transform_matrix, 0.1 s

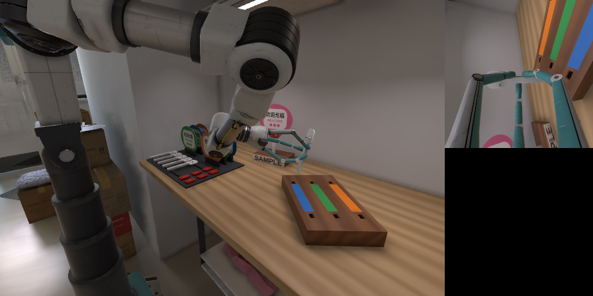R 621 -395 974, 72 -62 -32, 6 51 -86, 20, tips 0 -15 199, 13 7 199, -16 9 200. Base. Camera -16 -716 1209, 61 73 -31, 75 -66 -4
matrix: -0.691 0.059 0.721 0.621 -0.598 0.514 -0.615 -0.395 -0.407 -0.856 -0.320 0.974; gripper: 0.020; thumb: 0.000 -0.015 0.199; index: 0.013 0.007 0.199; middle: -0.016 0.009 0.200
base: 0.000 0.000 0.000

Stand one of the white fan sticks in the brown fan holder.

matrix: -0.648 0.254 0.718 0.657 -0.587 0.434 -0.684 -0.456 -0.485 -0.865 -0.132 0.977; gripper: 0.002; thumb: 0.000 -0.012 0.198; index: 0.008 0.005 0.198; middle: -0.007 0.005 0.198
